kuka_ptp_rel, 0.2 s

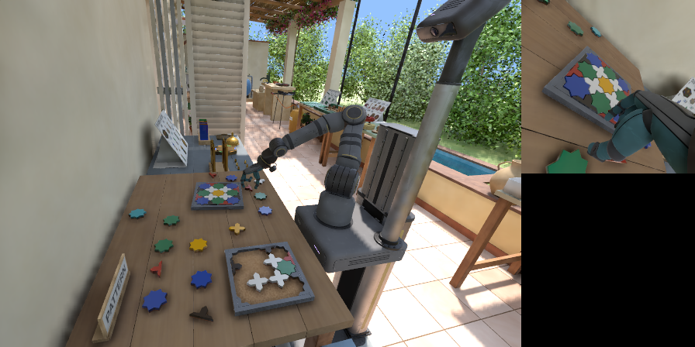R joints -46 -44 -86 136 -74 26 31, 340 -239 57, 1 0 -100, 93 -37 1, 26, tips 13 12 104, 13 66 105, 5 36 62. Torso joints 527. Base. Camera 555 651 561, -25 -87 -43, -97 25 7

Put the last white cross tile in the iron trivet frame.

PTP_REL {A1 3.23, A2 -3.09, A3 -1.96, A4 -3.85, A5 2.53, A6 2.36, A7 -6.25}
GRIP(26.7)
SET_torso({t1 -1.4})
